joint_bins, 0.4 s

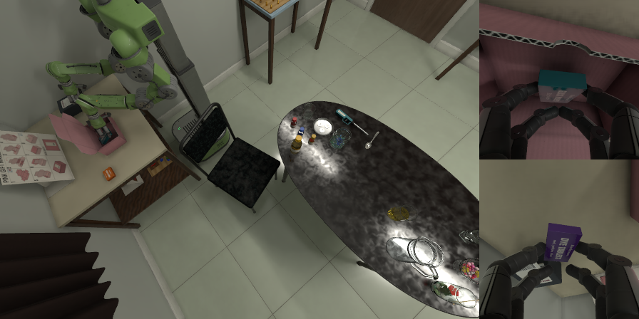R joints 7 -26 87 60 38 -125 -31, 533 -280 128, 33 -15 -93, 41 91 0, 37, tips 18 -25 146, 18 28 147, -18 17 145, -18 -17 145. L joints -30 -19 78 49 20 -108 -18, 534 8 55, 40 7 -91, -17 99 0, 51, tips 19 34 146, 18 -33 147, -18 -7 142, -18 6 142. Torso joints 632. Base. Camera 97 1104 1092, -12 -34 -93, -78 61 -13

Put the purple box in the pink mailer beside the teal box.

128 128 128 128 128 128 128 43 128 128 128 128 128 128 128 128 128 128 128 128 126 122 122 132 122 139 126 72 128 128 128 128 128 128 128 128 128 128 128 128 128 128 128 128
